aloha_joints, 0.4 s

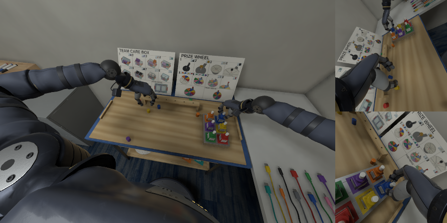R joints 81 41 -100 91 75 -38 12, 593 -121 97, 0 0 -100, 72 69 0, 17, tips 15 31 124, 23 63 125, 6 63 125, -10 41 58, -21 40 53. L joints 90 83 -96 122 99 -49 -22, 431 280 191, 0 0 -100, -57 82 0, 34, tips 14 -22 125, 24 -72 126, 6 -72 125, -10 -40 66, -22 -39 60. Torso joints 721. Base. Head 23 53. Camera 119 29 625, 56 24 -79, 39 -92 0
[1.563, 1.449, -1.681, 2.121, 1.727, -0.857, -0.376, 0.36, 0.014, -0.022, 0.125, 0.024, -0.072, 0.126, 0.006, -0.072, 0.125, -0.010, -0.040, 0.066, -0.022, -0.039, 0.060, 1.415, 0.714, -1.742, 1.590, 1.311, -0.666, 0.214, 0.18, 0.015, 0.031, 0.124, 0.023, 0.063, 0.125, 0.006, 0.063, 0.125, -0.010, 0.041, 0.058, -0.021, 0.040, 0.053, 0.721, 0.000, 0.000, 0.000, 0.400, 0.918]

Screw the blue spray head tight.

[1.564, 1.449, -1.680, 2.121, 1.728, -0.859, -0.376, 0.36, 0.015, -0.023, 0.125, 0.024, -0.072, 0.126, 0.006, -0.071, 0.125, -0.010, -0.040, 0.066, -0.021, -0.039, 0.059, 1.370, 0.652, -1.699, 1.718, 0.764, -1.035, 1.197, 0.02, 0.016, 0.048, 0.118, 0.022, 0.054, 0.122, 0.006, 0.053, 0.121, -0.010, 0.042, 0.057, -0.021, 0.041, 0.051, 0.720, 0.000, 0.000, 0.000, 0.400, 0.917]
